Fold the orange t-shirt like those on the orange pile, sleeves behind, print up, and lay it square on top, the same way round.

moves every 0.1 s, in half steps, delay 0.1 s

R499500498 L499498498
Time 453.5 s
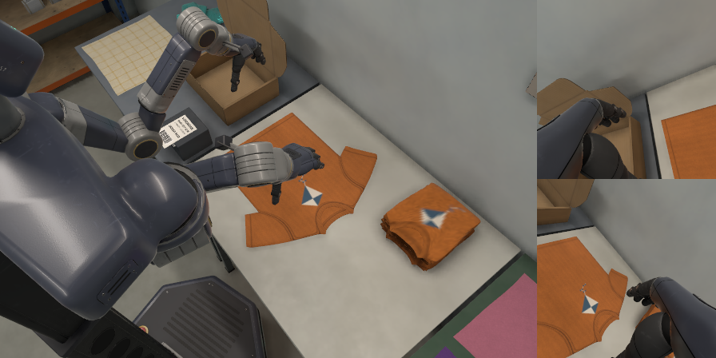C557 R497694375500600500559500581096t515488623i521606624m504606625r487607622l472604602e423683368 L473689456500600500441500419096t515512623i521394624m504394625r487393622l472396602e407691409

B500500495
B500500481
B500500464
B500500450
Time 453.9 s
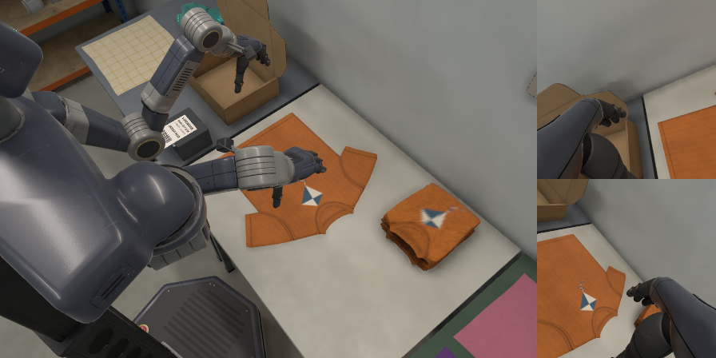C557 R499694370500600500563500577096t515488623i521606624m504606625r487607622l472604602e424683366 L480689451500600500437500423096t515512623i521394624m504394625r487393622l472396602e411691409

B500500441
B500500438
B500500441
B500500449
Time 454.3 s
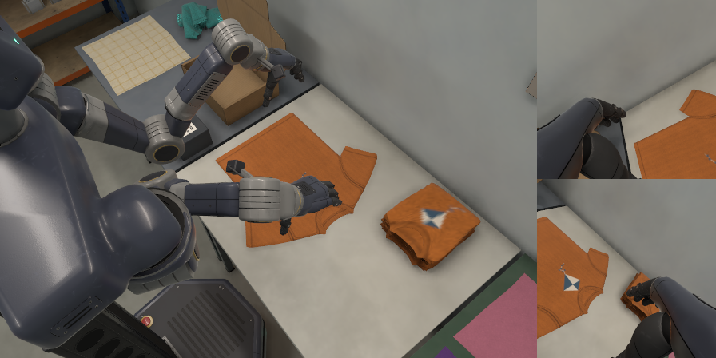C557 R504694350500600500576500564096t515488623i521606624m504606625r487607622l472604602e430683361 L500689434500600500424500436096t515512623i521394624m504394625r487393622l472396602e425691405

B500500462
B500500479
R497498501
hold
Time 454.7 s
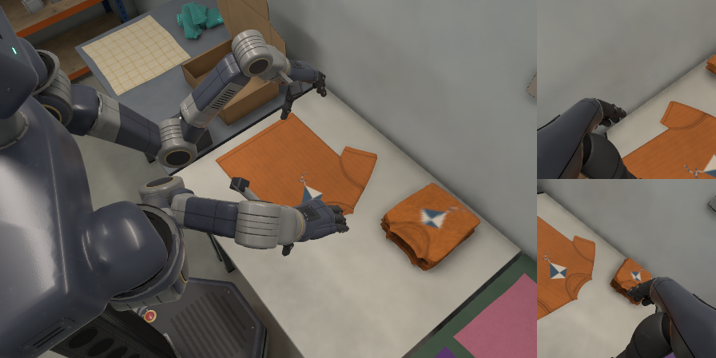C557 R505694342500600500581500558096t515488623i521606624m504606625r487607622l472604602e432683359 L507689426500600500419500441096t515512623i521394624m504394625r487393622l472396602e430691403

hold
hold
hold
Rt500504501i500496501m500496500r500496500l500497502 L493512510t500496501i500504501m500504500r500504500l500503502
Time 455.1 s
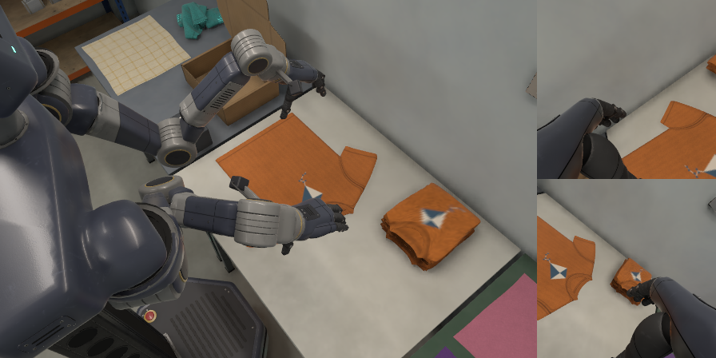C557 R505694343500600500581500559096t515488623i521606624m504606625r487607622l472604602e432683359 L507689427500600500419500441096t515512623i521394624m504394625r487393622l472396602e430691403

Rt500512501i500488501m500488500r500488500l500491505 L487526523t500489501i500512501m500512500r500512500l500509505
Rt500510501i500487501m500488500r500488500 L484536532i500513501m500512500r500512500
Rt500512500i500489500m500488500r500488500l501491504 L481540536t500487500i500511500m500512500r500512500l501509504
Rt500512500i500489500m500488500r500488500l501490503 L479546539t500488500i500511500m500512500r500512500l501510503
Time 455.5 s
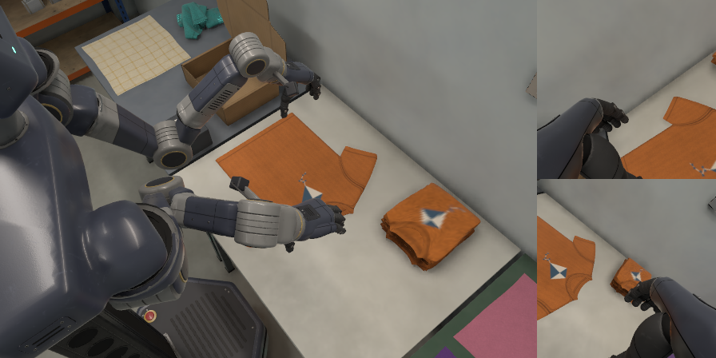C557 R505694343500600500581500559078t515500624i521592626m504593625r488593622l472595607e432683359 L504696433500600500419500441077t515500624i521408626m504407625r488406622l472405607e425694404

Rt500512500i500489500m500488500r500488500l501490502 L479550543t500487500i500511500m500512500r500512500l501510502
Rt500512500i500489500m500488500r500488500l500493501 L478554548t500488500i500511500m500512500r500512500l500507501
Rt500511500i500496500m500498500r500495500l500495500 L477558549t500488500i500504500m500502500r500505500l500505500
Rt500501500i500498500m500498500r500498500 L476560551t500499500i500502500m500502500r500502500
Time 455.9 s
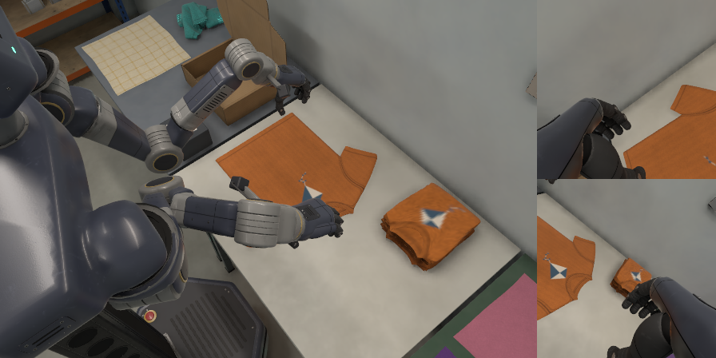C557 R505694343500600500581500559050t515515624i521579626m504580625r488579622l473584609e432683359 L500709444500600500419500441049t515484624i521421626m504420625r488420622l473416609e417699405

Rt500502500i500497500m500498500r500498500l500496500 L475560553t500495499i500505499m500503499r500502500l500504500
Rt501518497i500487498m500492499r500498500 L475560553t501481496i500514498m500509499
Rt500501500i500499500m500497500 L477558549t500497500i500502500m500501500
L476556547t500506501i500496501m500499501
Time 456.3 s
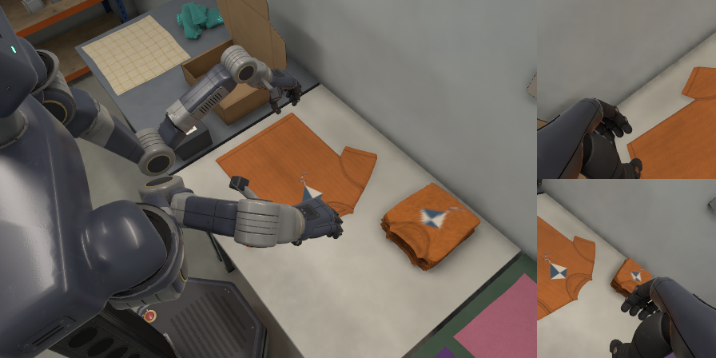C557 R505694343500600500581500559033t516526623i521571625m504575625r488578622l473580609e432683359 L495722456500600500419499441029t516472623i521430624m504425625r488422622l473420609e411701405

L478552545i500493501
Ri500502500m500501500 L481546540
L483540537
L485536531
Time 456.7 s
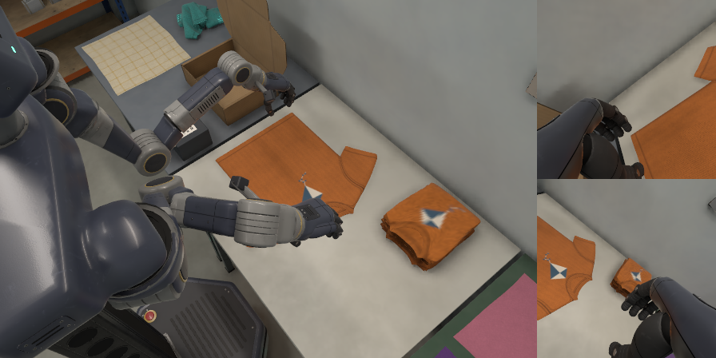C557 R505694343500600500581500559046t515516625i521577625m504577625r488578622l473580609e432683359 L490733465500600500419500441046t515483624i521423626m504422626r488422622l473420609e409702406

L486530524
L491516513
hold
hold
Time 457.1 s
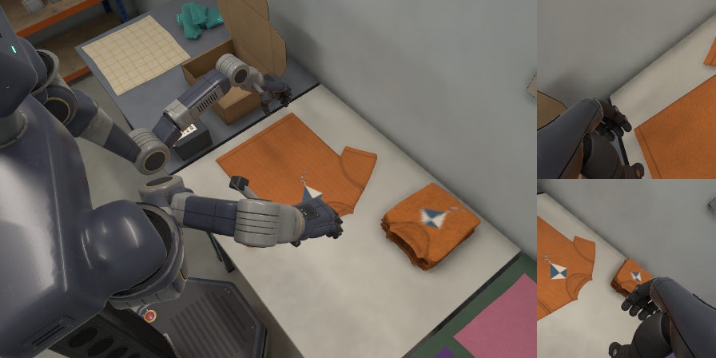C557 R505694343500600500581500559046t515516625i521577625m504577625r488578622l473580609e432683359 L489737469500600500419500441046t515484624i521423626m504422626r488422622l473420609e408702407

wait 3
R498498496 L499496497
hold
L499498497
L499498497
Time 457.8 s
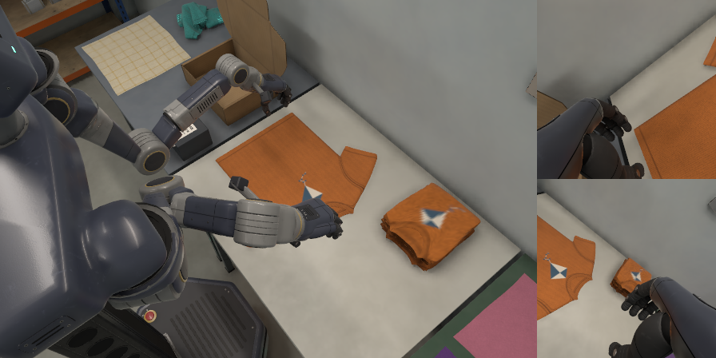C557 R505694342500600500581500559046t515516625i521577625m504577625r488578622l473580609e432683359 L489737469500600500419500441046t515484624i521423626m504422626r488422622l473420609e408702407

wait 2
R501500498
R506498502501500498500
R513494506501500496500
R522490510501502496500e512508496
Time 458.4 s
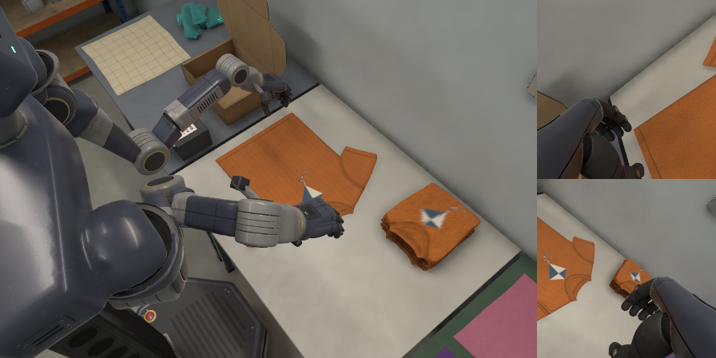C557 R506693343501600500581499559046t515516625i521577625m504577625r488578622l473580609e433683359 L489737469500600500419500441046t515484624i521423626m504422626r488422622l473420609e408702407

R529488514500502493500e516510494
R535486516501502491500e518510495
R541482522502502489500e522512493
R545478527502502487500e524514489
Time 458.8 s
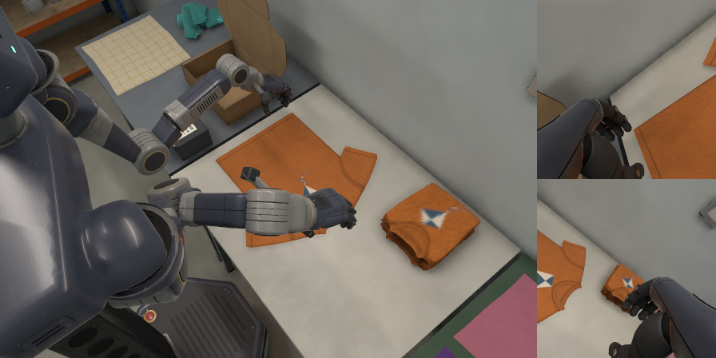C557 R514690348507600501582494557046t515516625i521577625m504577625r488578622l473580609e437685358 L489737469500600500419500441046t515484624i521423626m504422626r488422622l473420609e408702407

R550476530500502486500e525514490
R553474535500500486500e533514490
R553474542501500484500e532518485
R553474547499500483500e532520480
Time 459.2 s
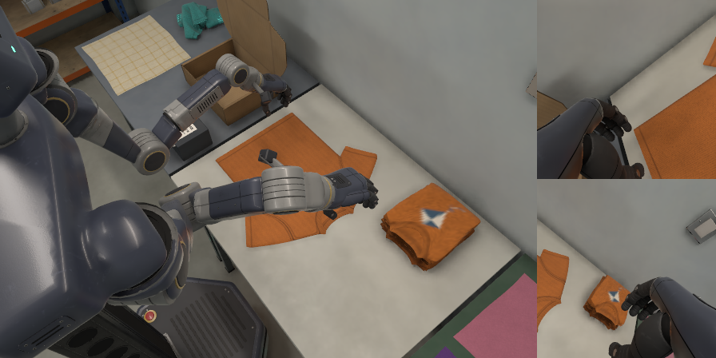C557 R527685356518598500581485557046t515516625i521577625m504577625r488578622l473580609e444688355 L489737469500600500419500441046t515484624i521423626m504422626r488422622l473420609e408702407

R551474550498500482500e533520479
R547478555499500483500e535520475
R544482560499498483500e535520473
R539486564499496483500e536518471
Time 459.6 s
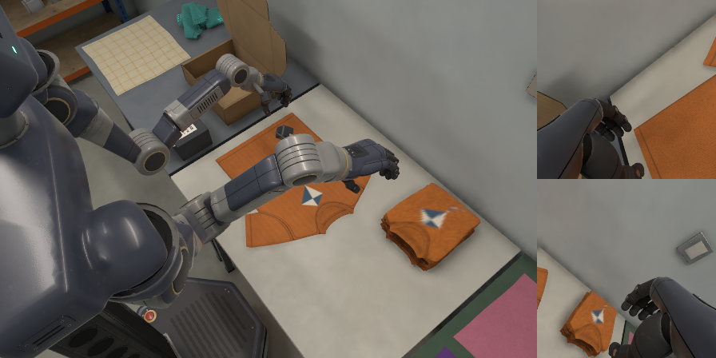C557 R538680369530595498578476558046t515516625i521577625m504577625r488578622l473580609e452692350 L489737469500600500419500441046t515484624i521423626m504422626r488422622l473420609e408702407

R533492570500494486500e537518469
R526498573502494487500e538516468
R518500574503492488500e538512468
R510504576506490492500e539510470
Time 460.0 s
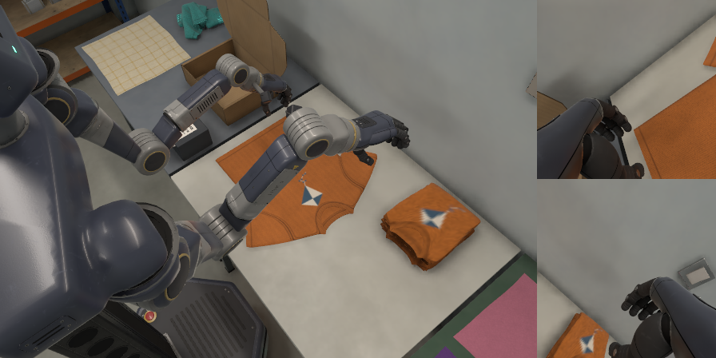C557 R545679385539592500573469561046t515516625i521577625m504577625r488578622l473580609e460695344 L489737469500600500419500441046t515484624i521423626m504422626r488422622l473420609e408702407

R501506575509490497500e542506473
R495510573510488499500e542504473
R491516568511488502500e542500473
R488524559508490506500e541500470
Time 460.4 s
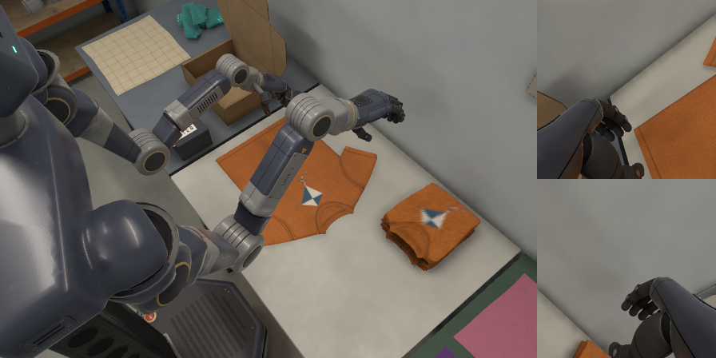C557 R545681402540591508567465565046t515516625i521577625m504577625r488578622l473580609e469696338 L489737469500600500419500441046t515484624i521423626m504422626r488422622l473420609e408702407

R486532551506492509500e541498470
R487542542505492511500e540498469
R486552532504494512500e536498467
R487560523500498514500e534496467
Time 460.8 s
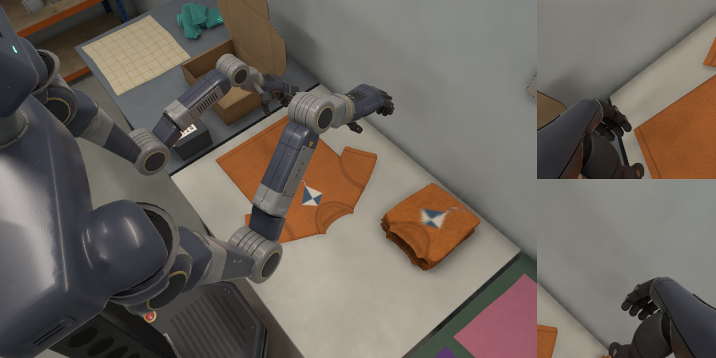C557 R542691412532594513567468567046t515516625i521577625m504577625r488578622l473580609e478696331 L489737469500600500419500441046t515484624i521423626m504422626r488422622l473420609e408702407

R488568514499500516500e531494468
R491570503497500515500e529496467
R492574494496502517500e526496467
R493574488496504517500e525494469
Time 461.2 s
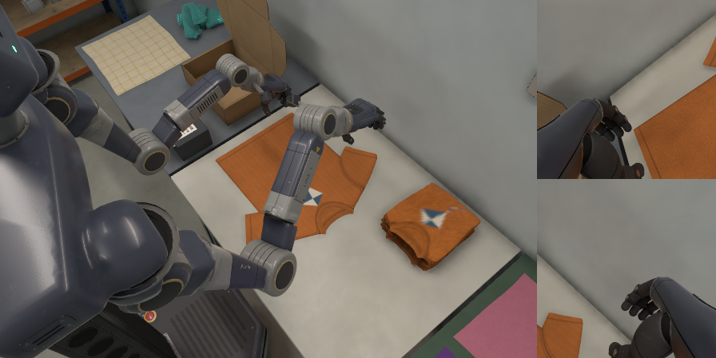C557 R540707414520597510570478568046t515516625i521577625m504577625r488578622l473580609e484695323 L489737469500600500419500441046t515484624i521423626m504422626r488422622l473420609e408702407

R495572482495506516500e521494471
R495568478494508513500e519494474
R495564475494508513500e517494475
R496560473494508513500e514496478
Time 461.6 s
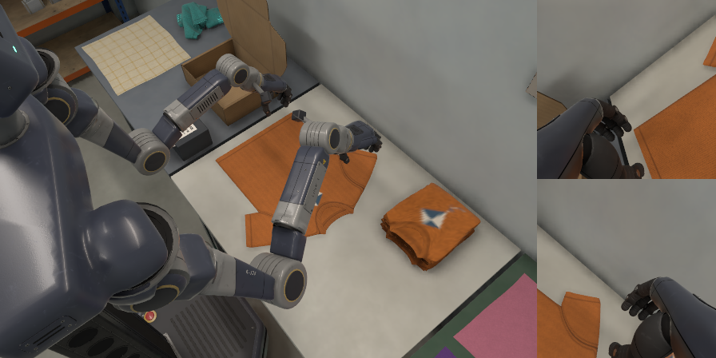C557 R539723409510599505576489564046t515516625i521577625m504577625r488578622l473580609e488694317 L489737469500600500419500441046t515484624i521423626m504422626r488422622l473420609e408702407

R496552473495506511500e513496480
R498544474496506509500e511496483
R498536477496506509500e509494487
R497530479496506507500e507496490
